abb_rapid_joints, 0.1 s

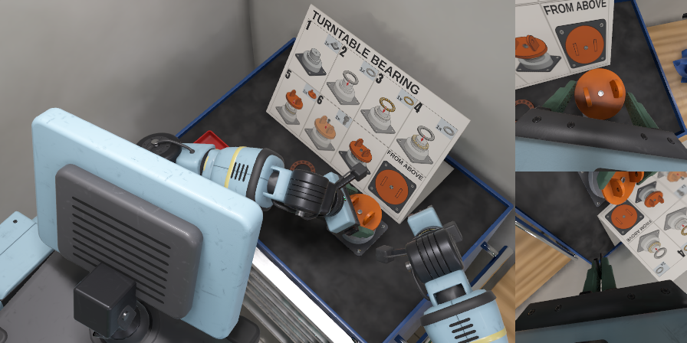R joints 101 70 -79 121 -106 75 -91, 478 -316 196, 56 10 -82, 46 78 41, 5. L joints 82 -2 -75 84 -130 76 40, 483 -166 92, 41 -38 -83, -68 -73 0, 88. Torso joints 511. Base. Camera -36 -322 1332, 35 28 -89, 53 -85 -6
T_ROB_R: MoveAbsJ [101.4,69.9,-79.1,121.0,-105.9,74.7,-91.0], vmax, fine, tool0;
T_ROB_R: g_MoveTo 4.6;
T_ROB_L: MoveAbsJ [82.3,-2.4,-75.4,84.2,-130.0,76.3,39.8], vmax, fine, tool0;
T_ROB_L: g_MoveTo 88.4;
Set_torso [511.5];
Set_base [0.0,0.0,0.0];

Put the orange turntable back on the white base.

T_ROB_R: g_MoveTo 0.4;
T_ROB_L: MoveAbsJ [81.9,-2.4,-75.8,84.2,-130.6,75.8,40.0], vmax, fine, tool0;
T_ROB_L: g_MoveTo 79.6;
